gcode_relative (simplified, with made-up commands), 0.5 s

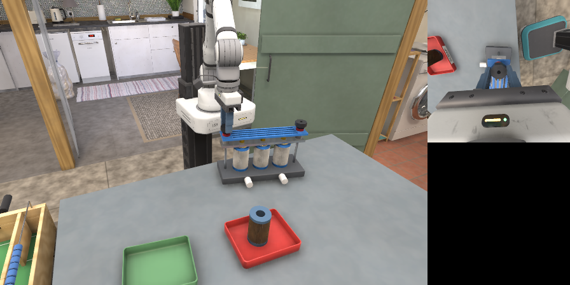R 534 -193 194, 0 0 -100, -98 19 0, 34. Camera 1187 -577 583, -76 40 -51, 46 89 0

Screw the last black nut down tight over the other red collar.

G91 G1 X-0.1 Y0.0 Z-0.3 A-0.2 B-0.5 C-56.9 S0.0
